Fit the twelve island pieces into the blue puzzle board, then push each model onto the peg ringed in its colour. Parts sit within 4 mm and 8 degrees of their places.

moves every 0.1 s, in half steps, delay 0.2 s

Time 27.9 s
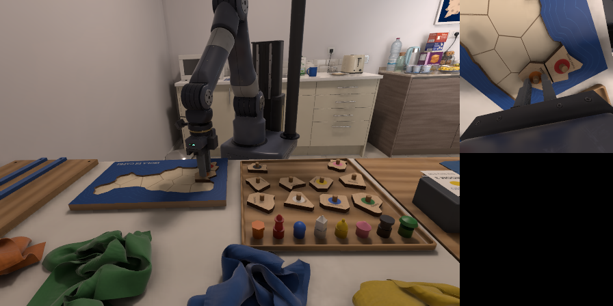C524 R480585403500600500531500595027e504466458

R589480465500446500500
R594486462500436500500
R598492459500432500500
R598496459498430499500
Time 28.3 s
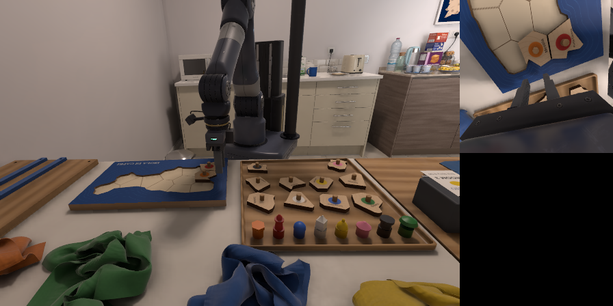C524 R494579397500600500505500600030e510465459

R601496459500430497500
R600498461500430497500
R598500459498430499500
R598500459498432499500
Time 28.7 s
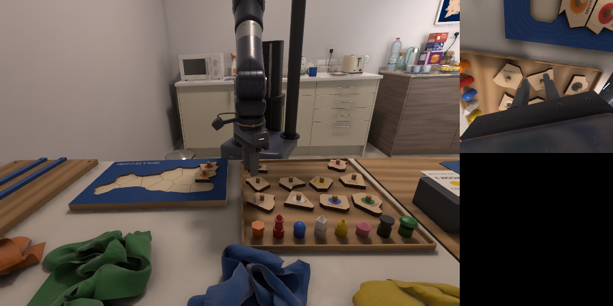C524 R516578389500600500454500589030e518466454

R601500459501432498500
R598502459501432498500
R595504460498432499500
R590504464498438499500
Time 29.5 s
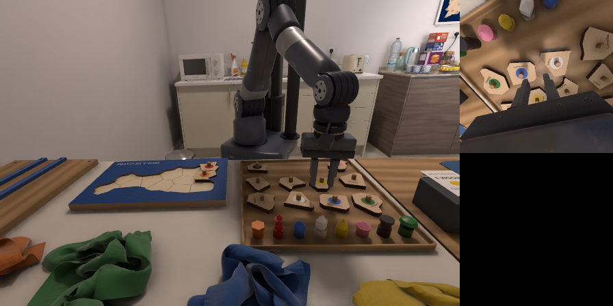C524 R559580372499600501401499511030e536476440

hold
hold
R499500502
R499500502
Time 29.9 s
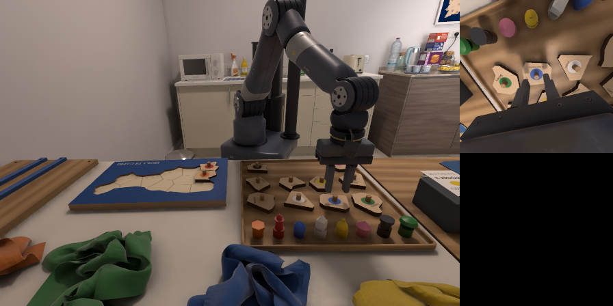C524 R565582369500600500400500505030e539479436

R499500502
R498508503
R498516503
R499522502
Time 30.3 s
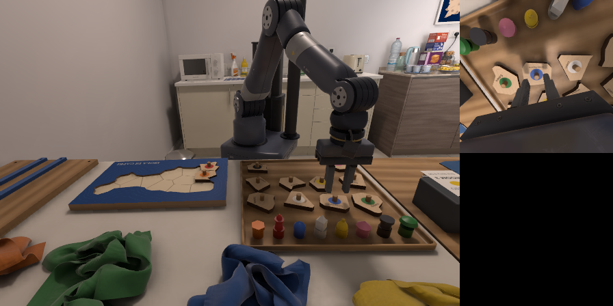C524 R565582369500600500400500505030e539479436

R499524502500500500493
R499518502
R499510502
R500504503
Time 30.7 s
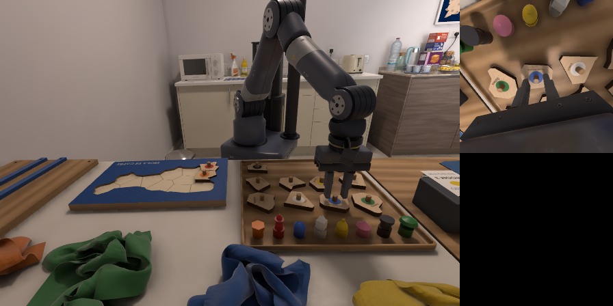C524 R565587369500600500400500505025e540481435

hold
hold
R499498502500500500477
hold
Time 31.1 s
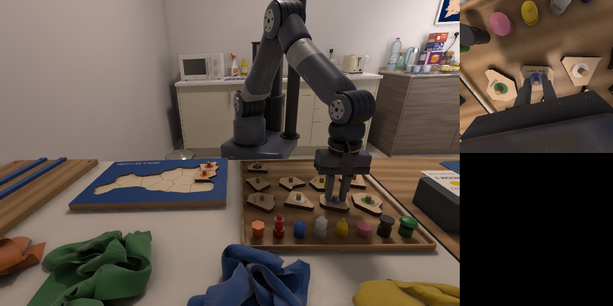C524 R565589369500600500400500505023e540481434

hold
hold
hold
hold
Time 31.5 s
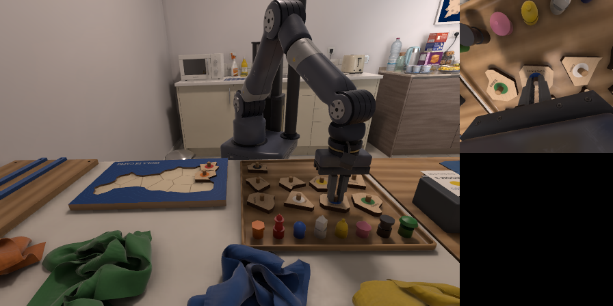C524 R565589369500600500400500505011e540481434

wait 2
R499484502
R496466502
R487456505500502500500
R473456507500508500500
R449466513500528500500
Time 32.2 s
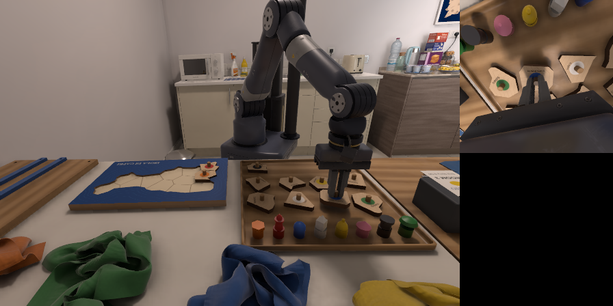C524 R565584370500600500400500505010e540480435

R431480517500550500500
R427490519500562500500
R431494517500568500500
R433494518500572500500
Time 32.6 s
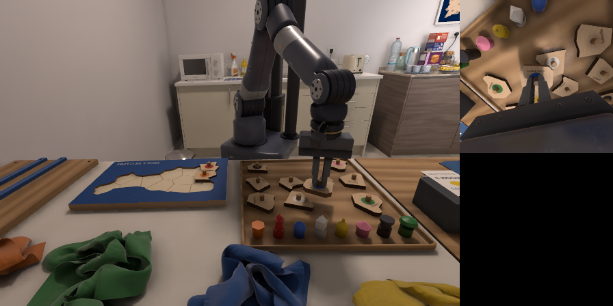C524 R553578372500600500405500532010e534475440

R433494518500572500500
R431496517500570503500
R431498517500570503500
R433498518500570500500
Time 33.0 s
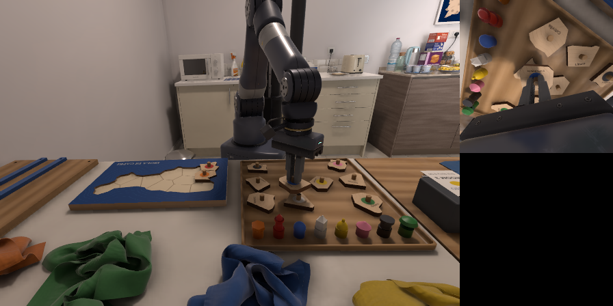C524 R538577375501600500435500576010e527472444

R433498518500570500500
R431498517500572500500
R432498515500572500500
R434498517499570502500
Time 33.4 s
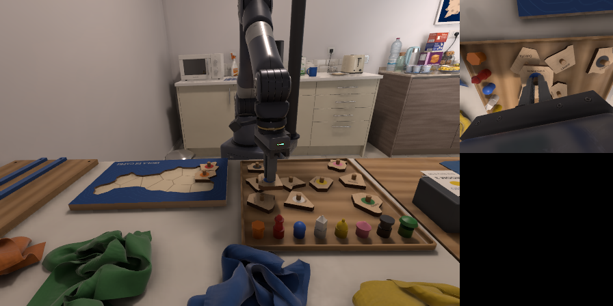C524 R523577379500600500484500599010e521469447

R433500518500570503500
R433500518502570501500
R431500517500572500500
R433500518500570500500
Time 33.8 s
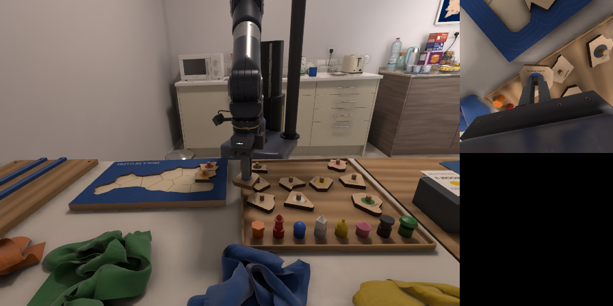C524 R509577382500600500537500593010e515468449

R434502517500570500500
R434504517502570501500
R433504518500568503500
R434506517499556502500
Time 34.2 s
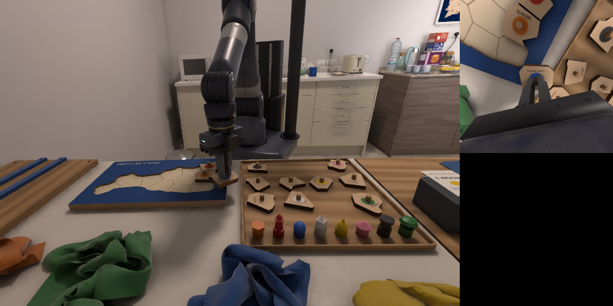C524 R494578385501600500580499561010e510468451

R440508516500538500500
R455512512500520500500
R474512509
R489506505
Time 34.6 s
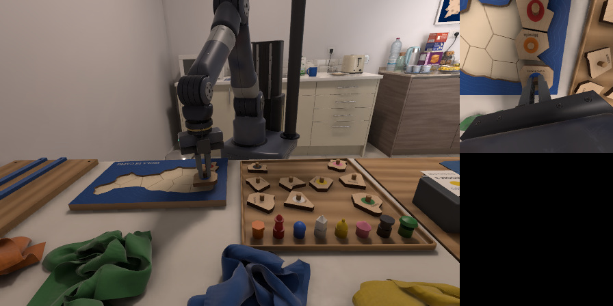C524 R480580388501600500596499528010e504469451

hold
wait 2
R499500502500502500500
R499502502
R497506500
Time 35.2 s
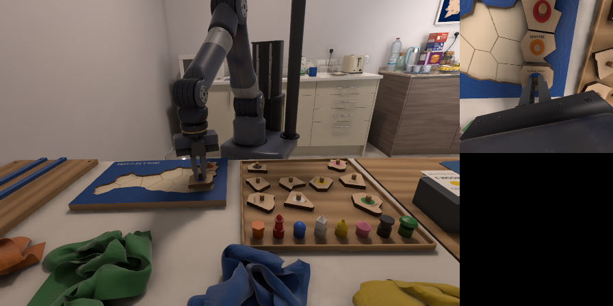C524 R478581389500600500596500527010e502470450

R497508500
R497510500
R499510502
R500510503
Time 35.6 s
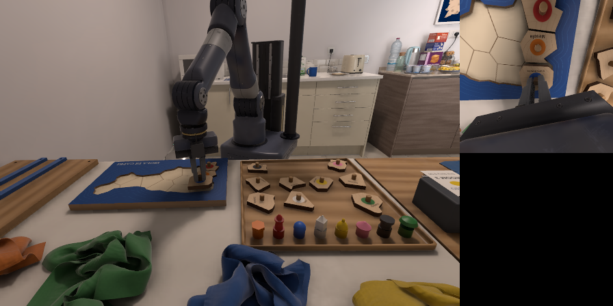C524 R477582388500600500597500526010e502470449

R500508503
R502508501
R499498502
hold
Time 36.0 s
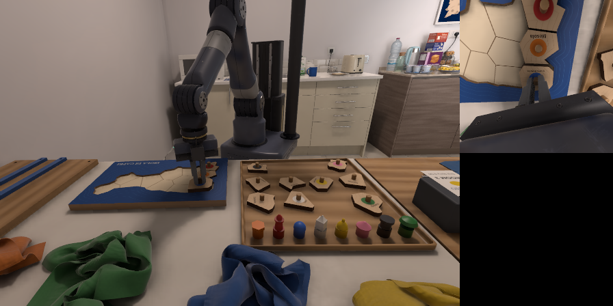C524 R477584388500600500597500526010e501471448

R500498500
hold
hold
hold
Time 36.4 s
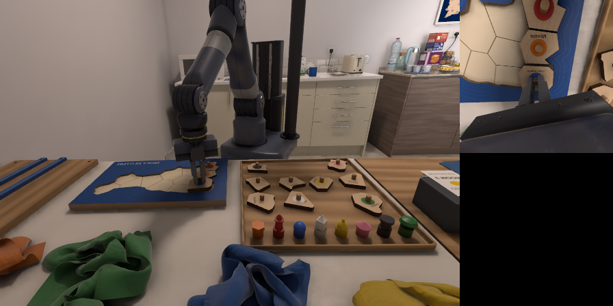C524 R477584388500600500597500526010e501471448

hold
R500498503500498500500
R499498504
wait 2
R502502501
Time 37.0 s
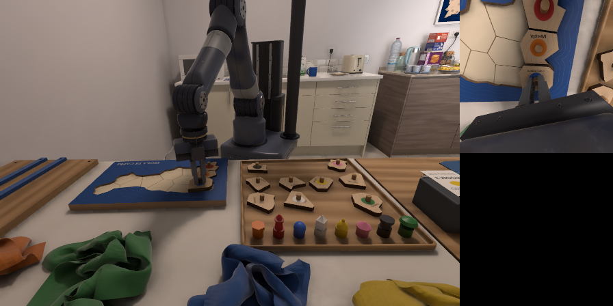C524 R477584389500600500596500527010e501471448

R502506501
R499506502
R499498502
hold
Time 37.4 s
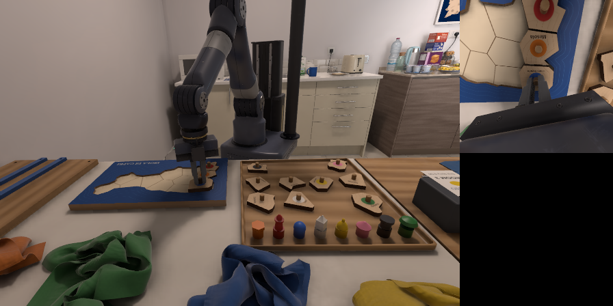C524 R477585389500600500596500527010e501471448

hold
hold
hold
hold
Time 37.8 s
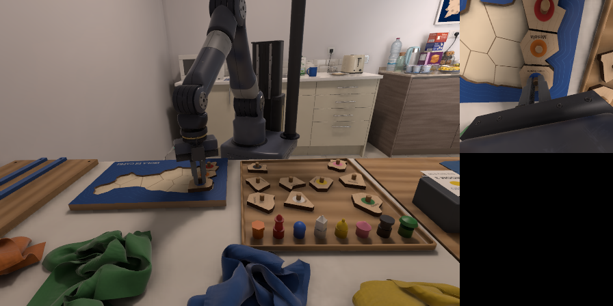C524 R477585389500600500596500527010e501471448

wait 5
R499502502
R499506502
R499498502
hold
R500498500
hold
hold
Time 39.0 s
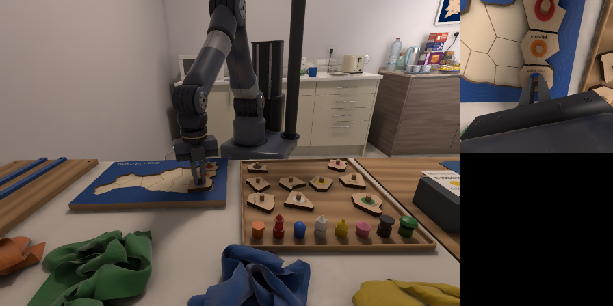C524 R477585389500600500596500527010e501471448

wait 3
R500498503500502500500
hold
hold
R499500502
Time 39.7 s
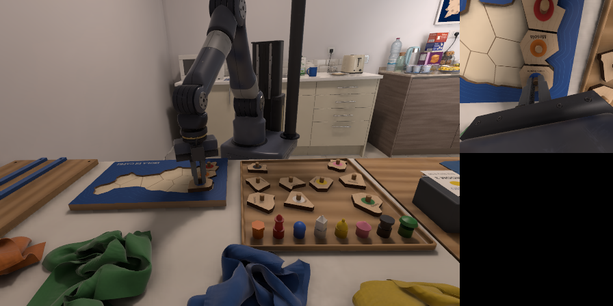C524 R477585389500600500597500526010e501471448

R499504502
R500506500
R499498502
hold
hold
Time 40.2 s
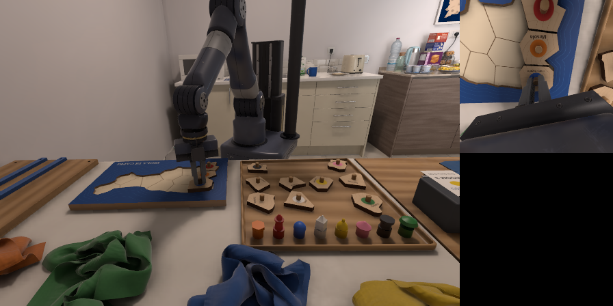C524 R477585389500600500597500526010e501471448

R502500501
hold
hold
R500488503504500501500
R499478504510498500500
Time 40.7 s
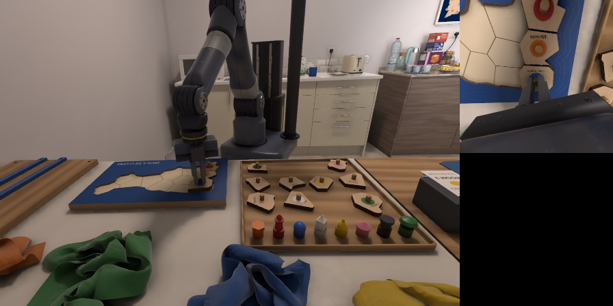C524 R477585389500600500597500526010e501471448

R499480502512498501500
R501492498510500503500
R501498498506500502500
R500498500
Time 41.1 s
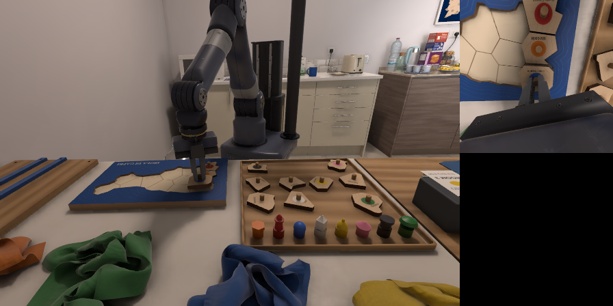C524 R477582389500600506596499527010e502471448

hold
hold
hold
R499502502
R499504502
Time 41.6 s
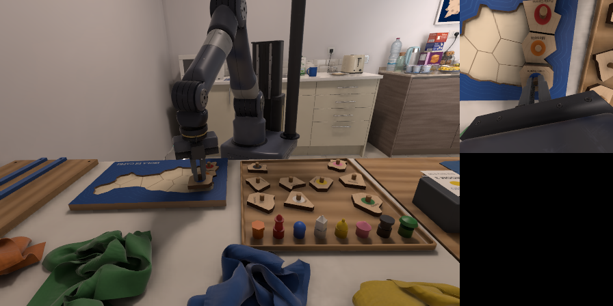C524 R478582388499600509596499527010e502472446

R499504502
R500504503
R500508503
R500510503
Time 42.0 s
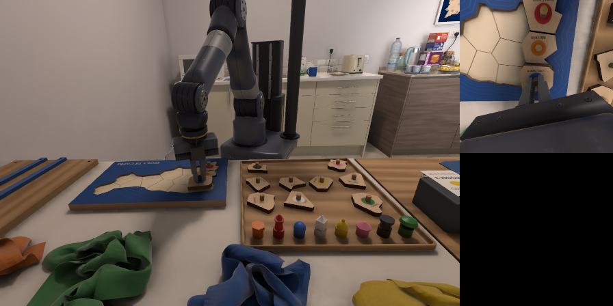C524 R477582388499600509596499527010e502472446

R499510502
R499508502
R499498502
R500498503
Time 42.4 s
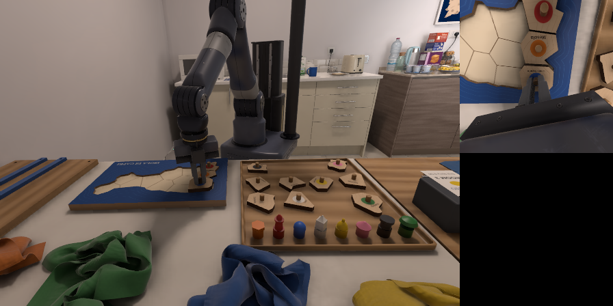C524 R477584389499600509596499527010e501473445

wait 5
R500498503
R501498506
R501498506
hold
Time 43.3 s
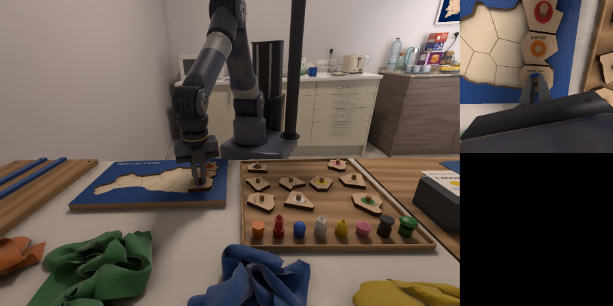C524 R478584389499600509596499527010e501473445

R500500503
R499504502
R499506502
R500506500
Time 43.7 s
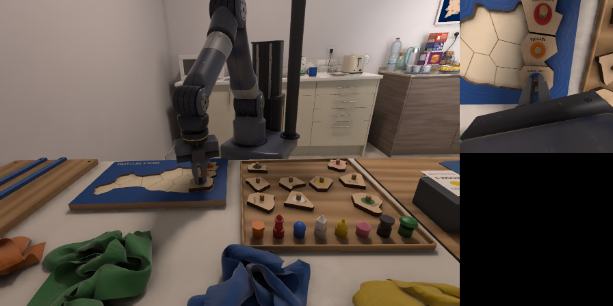C524 R478584389499600509596499527010e501472446

R502504501
R502502501500500500511
R499500502
hold
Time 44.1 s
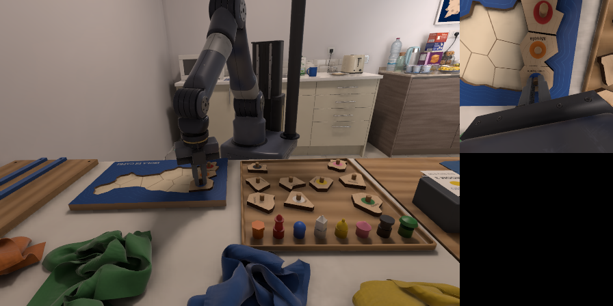C524 R478586389499600509596499527010e501473445

hold
hold
hold
R502486501500500500509
R506472502498498499500
